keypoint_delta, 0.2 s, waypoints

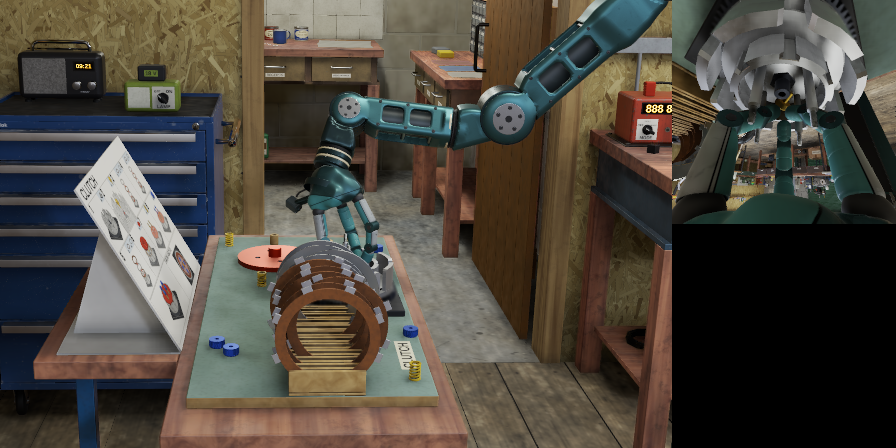R 44 504 1569, 35 90 -25, 86 -20 47, 10, tips 0 -14 152, 9 5 151, -13 7 152. Base. Camera 597, 0 27 96, 100 -2 0

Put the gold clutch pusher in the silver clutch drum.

R500499501496501497504500501t500498501i505503501m499501501
